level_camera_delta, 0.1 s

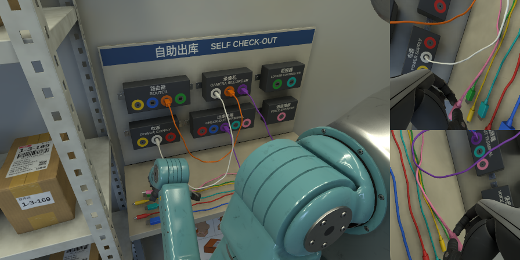R 393 551 659, 37 90 25, -58 2 81, 1, tips 17 35 106, 19 57 108, 7 45 63. L -143 550 509, -45 90 0, 7 4 -100, 1, tips 17 -35 106, 19 -57 108, 7 -45 63. Base. Camera 625, -1 54 84, 100 2 0

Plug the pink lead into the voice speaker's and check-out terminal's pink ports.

R486480492499492499499t501509496i501492496m500499501 L529485499503513499499t501491495i501509495m500500500 B500500500
